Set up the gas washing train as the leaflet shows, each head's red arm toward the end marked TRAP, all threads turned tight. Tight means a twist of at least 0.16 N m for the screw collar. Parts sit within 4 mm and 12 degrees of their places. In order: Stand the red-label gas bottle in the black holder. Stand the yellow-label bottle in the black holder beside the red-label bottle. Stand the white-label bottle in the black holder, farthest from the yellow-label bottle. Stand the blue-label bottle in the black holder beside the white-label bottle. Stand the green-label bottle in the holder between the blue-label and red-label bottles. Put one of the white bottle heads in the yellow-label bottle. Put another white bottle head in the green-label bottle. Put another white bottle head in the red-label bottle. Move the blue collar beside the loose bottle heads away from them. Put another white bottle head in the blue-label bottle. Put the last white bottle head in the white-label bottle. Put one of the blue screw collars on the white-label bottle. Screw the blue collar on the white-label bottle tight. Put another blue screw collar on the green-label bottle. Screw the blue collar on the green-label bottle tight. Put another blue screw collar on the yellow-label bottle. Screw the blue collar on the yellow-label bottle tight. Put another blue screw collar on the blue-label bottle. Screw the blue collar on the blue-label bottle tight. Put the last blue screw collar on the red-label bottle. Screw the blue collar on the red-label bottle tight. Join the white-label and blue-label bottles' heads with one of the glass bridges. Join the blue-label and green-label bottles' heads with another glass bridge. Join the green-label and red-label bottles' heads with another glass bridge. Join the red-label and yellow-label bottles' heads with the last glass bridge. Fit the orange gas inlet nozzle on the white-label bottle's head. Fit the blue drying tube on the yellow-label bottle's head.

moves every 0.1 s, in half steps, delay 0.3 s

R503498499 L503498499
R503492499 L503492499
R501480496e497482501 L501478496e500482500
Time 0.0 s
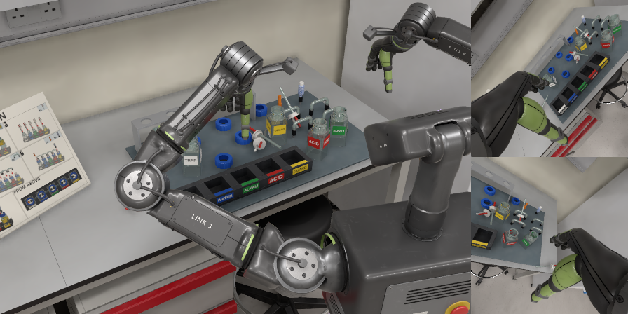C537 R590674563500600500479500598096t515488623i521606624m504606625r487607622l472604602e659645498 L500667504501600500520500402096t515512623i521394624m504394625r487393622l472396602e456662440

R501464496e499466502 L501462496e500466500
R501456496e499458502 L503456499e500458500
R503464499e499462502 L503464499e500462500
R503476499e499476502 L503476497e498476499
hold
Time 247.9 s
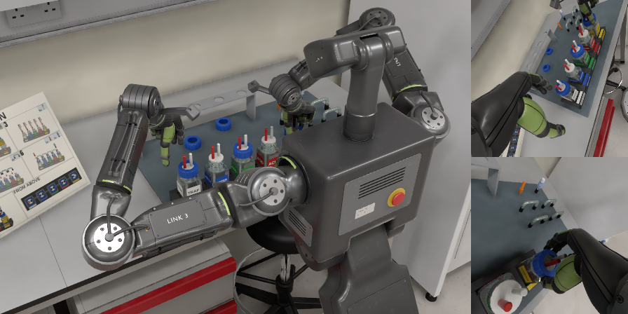C537 R539725576501600500549500587047t507516624i527577626m507579626r490543555l478541551e591649583 L460691511500600501486501401076t515499625i524408626m507408625r490460566l479460559e442678421

R543430502500460500500t506496501i498505500m500503500l501497504 L509528613513424501500e491410629
R562448503500442500500t506499500m500500499r500498506l501498505 L510530616512424499500e503424657
R572464506500430500500t504501500r500500504l500499503 L510530620514424498500e521436671
R575470509500426500500t502501500i499499500r500500503l500500502 L507530621514422498500e538454676
R571470512500424500500t501501500r500500502l500500502 L506530621515422496500e552474674
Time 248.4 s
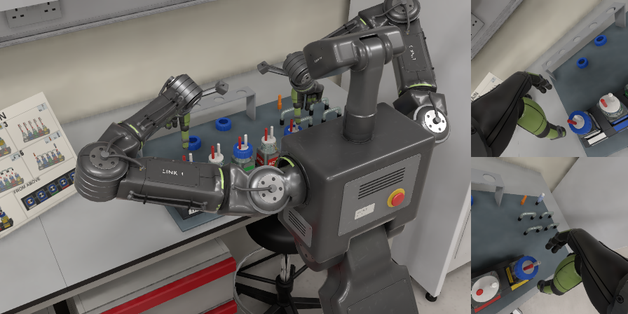C537 R544707576500600500530500595063t512508624i525585626m507586626r490541559l479539554e603637579 L460700541497600507551508415079t515501624i524406626m507406625r490460566l479460559e438656445

R568470519500424500500r500500502 L505530618516422494500e566496667
R566470523500426500500r500500502l501500502 L504530615516424494500e573518652
R571474507502430501500r500500502 L504530609514428493500e579534638
R575474489502434501500 L504528600514434493500e583544620
R568474484501438498500l500500501 L503534587514442493500e580554601
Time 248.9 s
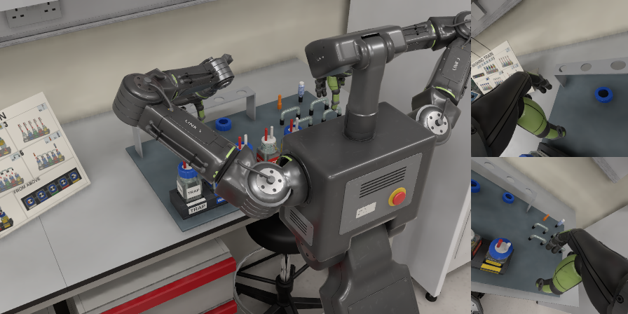C537 R564699581500600499462501592061t514509624i524584626m507585625r490541564l478539558e645649574 L461708574494599516595510471079t515501624i524406626m507406625r490460566l479460559e449646491

R560476487501442498500 L502548575512450492500
R556478492500442500500 L499562565510456491500
R558476497500440500500 L500590544507470494500
R556478501501442498500 L502610521505484498500
R535484500501464498500 L499606506
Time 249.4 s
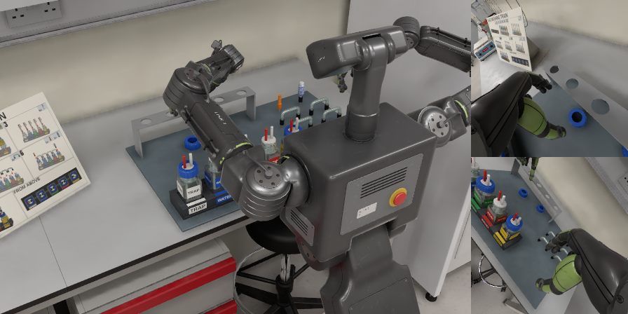C537 R583693580500600500417500556060t514509624i523584626m507585625r490541566l479539560e672672558 L462719600491597522596502527079t515501624i524406626m507406625r490460566l479460559e470659521

L499584497
R498498495501498498500 L498548495
hold
R499498497500500500500
R501498498
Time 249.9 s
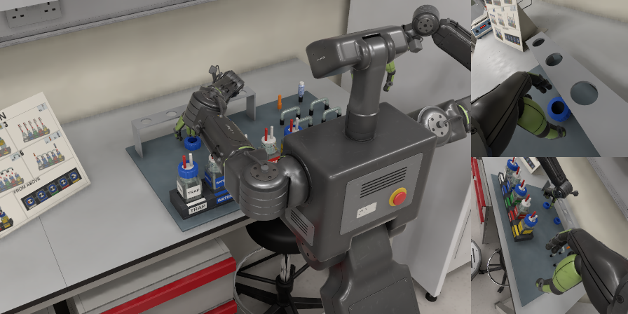C537 R592689580500600500403500526060t514509624i523584626m507585625r490541566l479539560e676679552 L462745605491597523593500538079t515501624i524406626m507406625r490460566l479460559e479679530

L501498498
hold
R497498497
R495498496
hold
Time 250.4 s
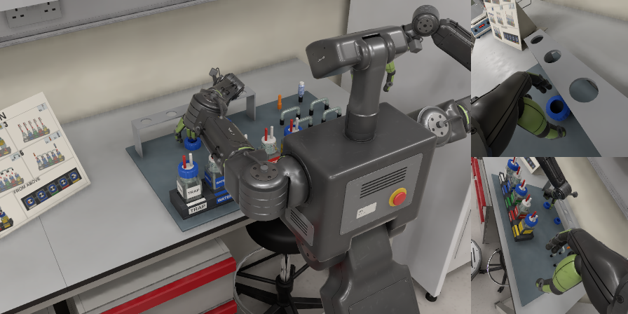C537 R592690580500600500403500525060t514509624i523584626m507585625r490541566l479539560e676679552 L462746605490597524593500537079t515501624i524406626m507406625r490460566l479460559e479680530

L500498496
hold
hold
Re502500501 L495510496t500495500i500504500m500505500e502520501
L493524497e502534501
L491532500i500504500m500505500e508540501
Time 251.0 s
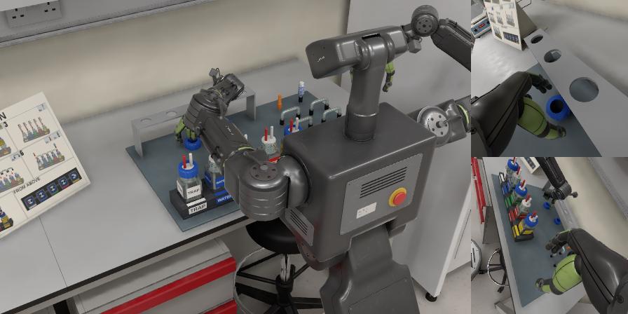C537 R592690580500600500403500525060t514509624i523584626m507585625r490541566l479539560e676679553 L462746605490597524593500537079t515501624i524406626m507406625r490460566l479460559e479680530

L494528504t500496500i500504500m500505500e515536505
L497516501t500496500i500504500m500505500e512524503
L501504498502500501500t499496500i500504500m500505500
Lt499496500i500504500m500505500
Lt500496500i500504500m500505500
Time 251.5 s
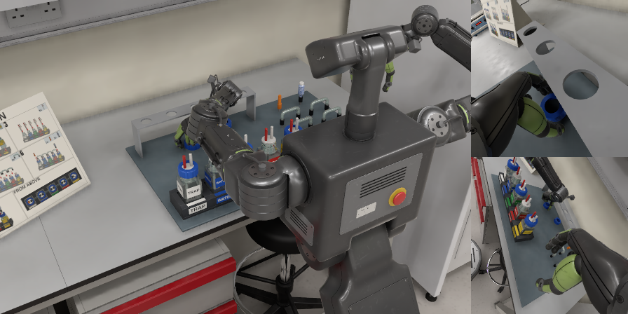C537 R592690580500600500403500525060t514509624i523584626m507585625r490541566l479539560e676679553 L460752606491597523593500538067t516495624i524412626m507413625r490460566l479460559e480687530

Lt500496500i500505500m500505500
Lt500496500i500505500m500505500
Lt500496500i500505500m500505500
Lt500496500i500505500m500505500
Lt500501500i500505500m500500499
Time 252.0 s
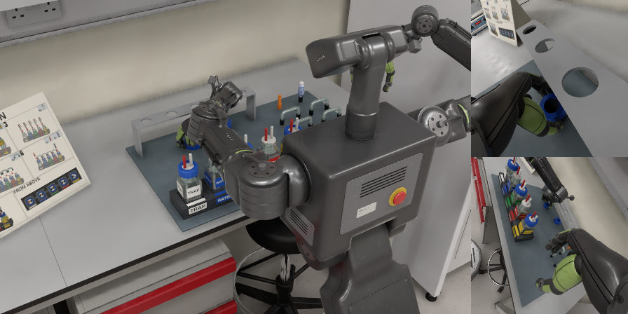C537 R592690580500600500403500525060t514509624i523584626m507585625r490541566l479539560e676679553 L460753606490597524593500538054t515489624i524419626m506421625r490460566l479460559e480688530

L501492494t500499500i500501500m500501500
L505472485t500493499i500502499m500503499r500500499
L507446479t501486499i499504499m500506499r500500497l500500498
L505412483t501483498i499506499m500508498
L501386492t501485498i499507499r500500497l501500497
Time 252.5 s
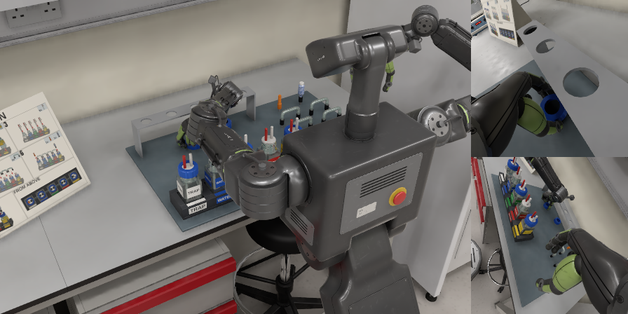C537 R592690580500600500403500525060t514509624i523584626m507585625r490541566l479539560e676679553 L461752605490597524593500538051t515489625i524423626m506423625r490460566l479460559e480688530

L500376496t501485498i499508499m500509498r500500497e499426497
L501374494498502499500l501499498e503420493
L505380478496518500500r500500497l500500498e481426479
L511390461491538500500e455430454
L513420442490554502500t500485498r500499497l500500498e436440437
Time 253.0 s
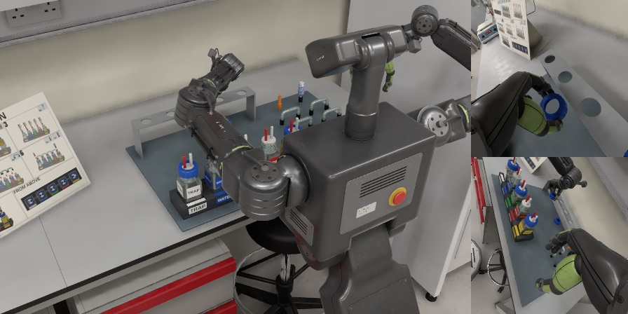C537 R592690580500600500403500525060t514509624i523584626m507585625r490541566l479539560e676679552 L462725603490597524593500537048t515486624i524423625m507424625r490460562l479460556e474673527

L517452431488566501500e428456425
L522472425487578501500e424472414
L529486414487590499500r500499498l500499498e419492401
L532494407488596497500e418514389
L531496406492598494500e424528381
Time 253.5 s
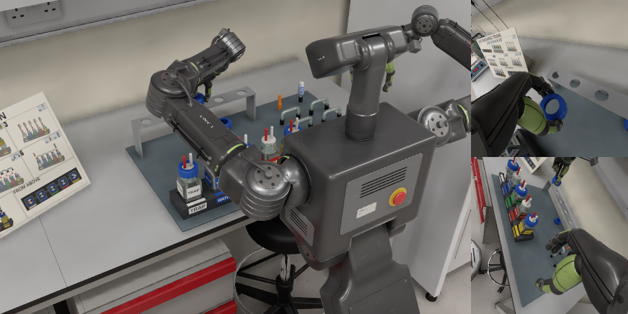C537 R592690580500600500403500525060t514509624i523584626m507585625r490541566l479539560e676679553 L467703590498598519600503492048t515487624i524424625m507424625r490460558l479460553e460656512

L529500406495600491500r499498499l500499499e435536375
L531500405499598488500e448540374
L531500406502598486500
L528498412504594482500
L523506427505578483500
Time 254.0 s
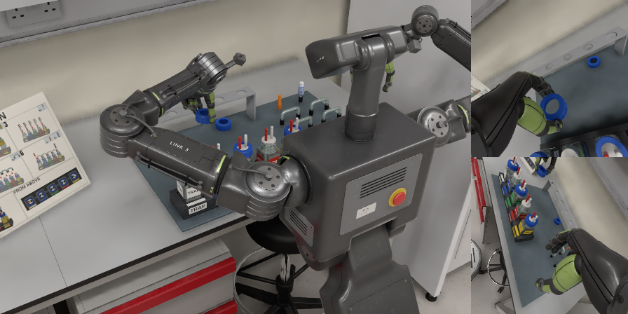C537 R592690580500600500403500525060t514509624i523584626m507585625r490541566l479539560e676679553 L476702565513599506554498416048t515487624i524424625m507424625r490458556l478458551e440659482

L517520451506554487500
L510526474503530493500
L503514488
L502502496499502497500
hold
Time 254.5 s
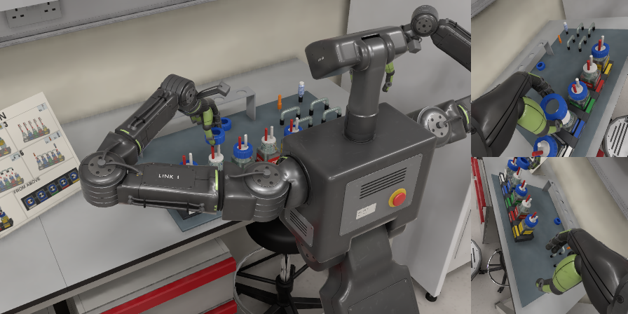C537 R591690580500600500403500525060t514509624i523584626m507585625r490541566l479539560e676679553 L482705545524597497488500401048t515487624i524424625m507424625r490457556l478458551e433671457

hold
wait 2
L497500497
hold
hold
L499498497
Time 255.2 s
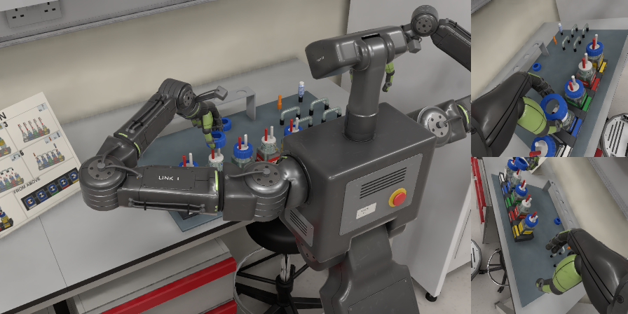C537 R591690580500600500403500525060t514509624i523584626m507585625r490541566l479539560e676679553 L483706545526597496486500401048t515487624i524424625m507424625r490457556l478458551e433672456

hold
L499500497
L503514499502500505500
L504530500505500509500
L504546500
L501556498
L500552496e500510496
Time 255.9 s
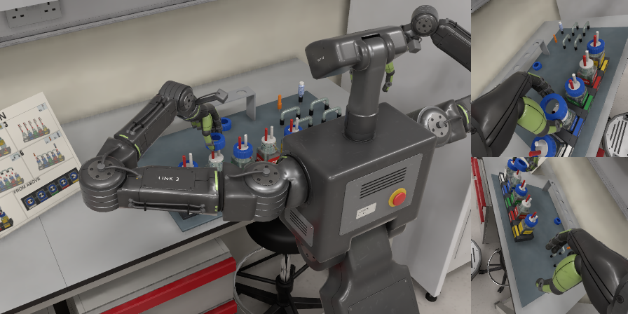C537 R591690580500600500403500525060t514509624i523584626m507585625r490541566l479539560e676679553 L482709545523597497486501401048t515487624i524424625m507424625r490457556l478458551e433673455

L500538496502504501500
L500518500502530501500
L502506501500558500500
L502504501500574500500
L504504502500588500500
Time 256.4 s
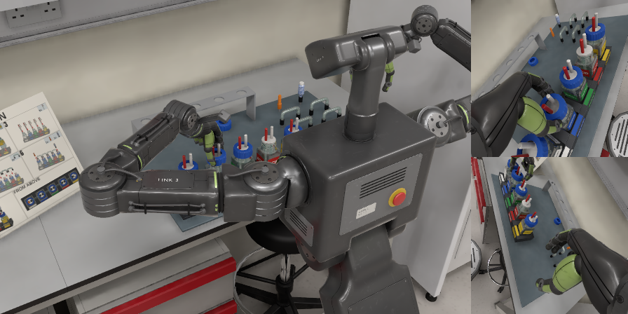C537 R591690580500600500403500525060t514509624i523584626m507585625r490541566l479539560e676679553 L482721545521598498482502402048t515487624i523424625m507424625r490457556l478458551e433676455

L504504502498602499500
L504504500498610499500
L504504500500614500500
L505502498500618500500t498485498i500507499
L506502496498618499500e546498612
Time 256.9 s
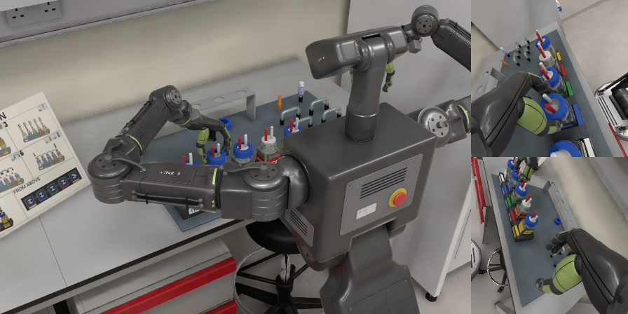C537 R592690580500600500403500525060t514509624i523584626m507585625r490541566l479539560e676679553 L483721546513598483417501444048t516487624i524424625m507424625r490457556l478458551e434680469

L503502497498584499500
L501500498500536500500
hold
hold
L499502497
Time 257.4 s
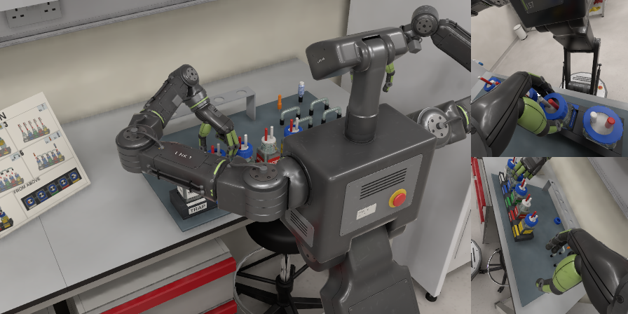C537 R592690581500600500403500525060t514509624i523584626m507585625r490541566l479539560e676680553 L484721546495598479405501531048t516487624i524424625m507424625r490457556l478458551e443681496

Lt498486498i499506499m499508498
Lt499494500i500503500m500504499
Lt500501500i500499500m500499500
Lt500502500i500497500m500497500
Lt500504500i500495500m500495500
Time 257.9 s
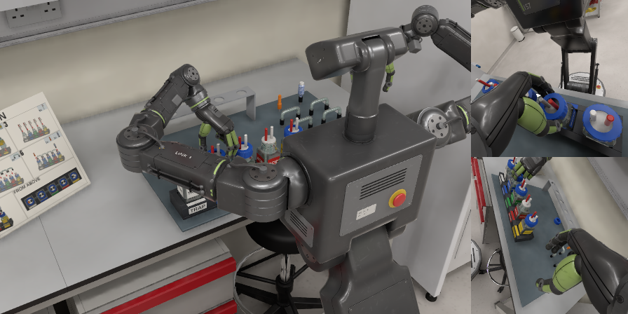C537 R592690580500600500403500525060t514509624i523584626m507585625r490541566l479539560e676680553 L484721546494598479405501531048t516487624i524424625m506424625r490457556l478458551e443681497

Lt500505500i500493500m500492500r500501502l500501501
Lt499502500i499495500m500494500r500502506l501502505
Lr500501505l500502504
Lr500501503l501502504
L500494496504468506500r500500502l501501504
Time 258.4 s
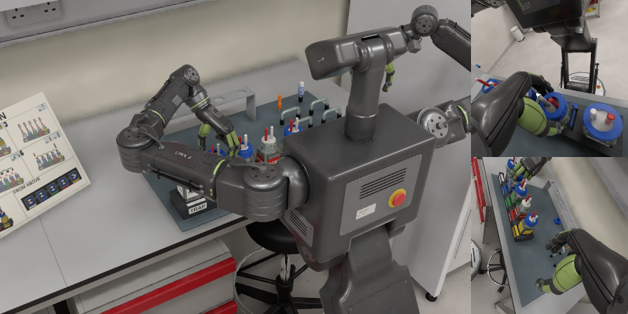C537 R592690580500600500403500525060t514509624i523584626m507585625r490541566l479539560e676680553 L483722546494598479405501532060t516492624i524417625m507417625r490458557l478459551e443682497

L500492496509424515500r500500502l501500504
L496490494512400518500r500500502e461482411
L496488494512394516500r500500502e466476404
L500490496512394516500r500500502l500500501e475474413
L502494496511400514500r500500502e485474425
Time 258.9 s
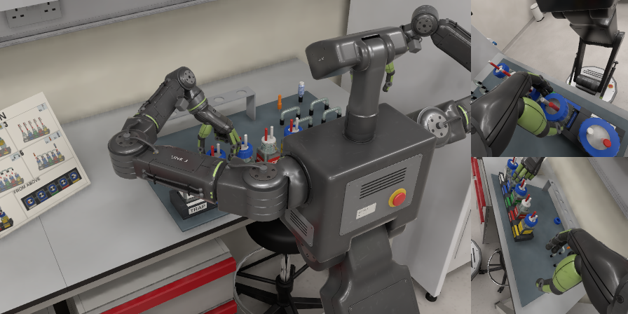C537 R592690581500600500403500525060t514509624i523584626m507585625r490541566l479539560e676680553 L484721546494598481400493496061t515491624i523416625m507415625r490459563l479461558e440681490

L502492496510404511500
L502492496509406510500r500501501
L499496497509408510500
L499498497509410510500
R499498497 L499498497509410509500
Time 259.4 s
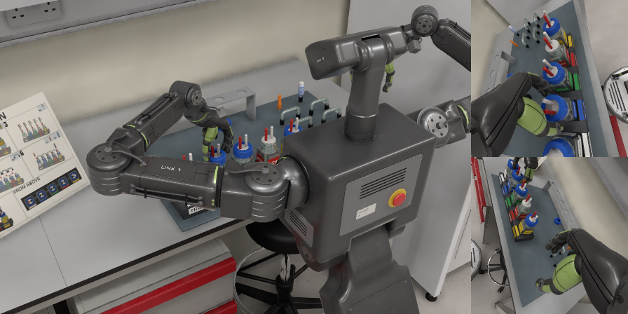C537 R592690580500600500403500525060t514509624i523584626m507585625r490541566l479539560e676680553 L483719545496599486448486416061t515491624i523416625m507415625r490459565l478461560e434674469

L501498498508406508500
L501500498508400508500
L499502497508396508500
L499504497508392508500
L500506496506390507500e549456601
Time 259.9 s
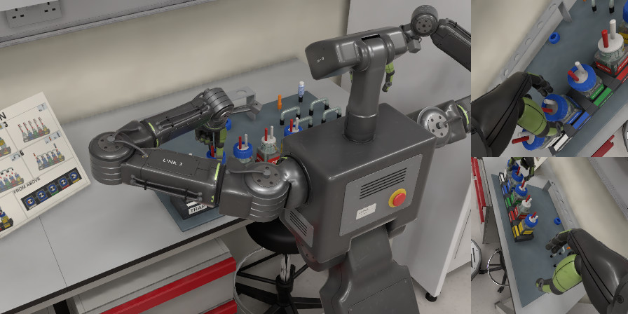C537 R591690580500600500403500525060t514509624i523584626m507585625r490541566l479539560e676679553 L483719545499600491532492405061t515491624i523416625m507415625r490460566l478461560e435669472

L500508496505390504500e564420587
L498506495505390504500e573408572
L496506494503390503500e577414558
L495502496504418502500e558438537
L497500497502462501500
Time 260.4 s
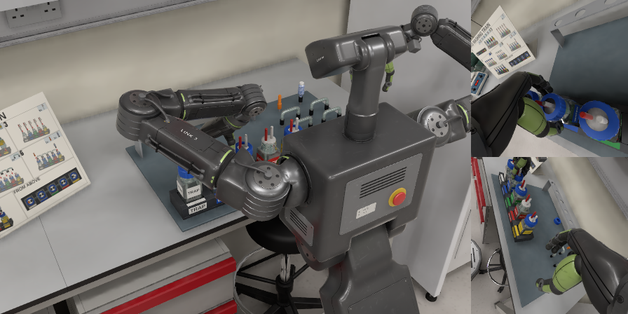C537 R592690580500600500403500525060t514509624i523584626m507585625r490541566l479539560e676679553 L484721545500600498597499477061t515491624i523416625m507415625r490460566l478461560e446659496

hold
hold
Lt500498500i500501500m500501500
Lt500488500i500512500m500512500
Lt500488500
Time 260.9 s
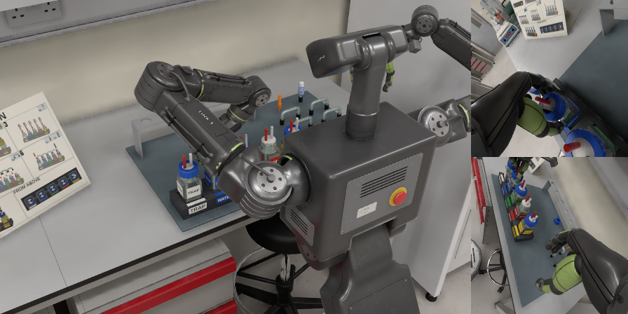C537 R591690580500600500403500525060t514509624i523584626m507585625r490541566l479539560e676679553 L483722545500600500597500524061t515491624i523416625m507415625r490460566l478461560e457646504

Lt500498500i500503500m500504500
L499498497t500496499i500499500m500498499l501500499
Lt501489499i499501500m499501499r500500497l501500497
Lt501486498i499505499m499504498
L499498497500528500500m500506498r500500497l501500497
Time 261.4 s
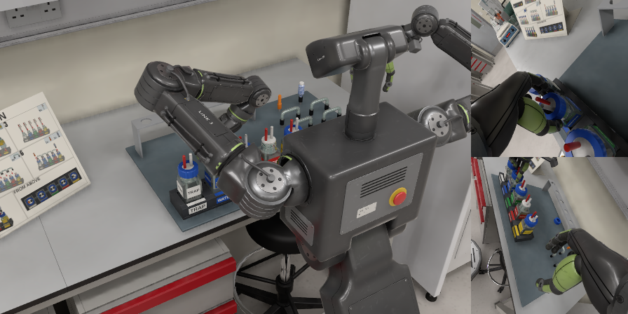C537 R592690580500600500403500525060t514509624i523584626m507585625r490541566l479539560e676679553 L483722545500600499597500524050t515487625i524422625m507422626r490460566l478461560e458646504

L499498497501572498500t501486498i500509499m500509498r500500497l501500498e479492464
L500498496501600498500m500508499l500500498
L501500494501608498500r500500497l500500498
L502500496501610498500t500486498l500500498e447510411
L502500496501608498500r500499497l500499498
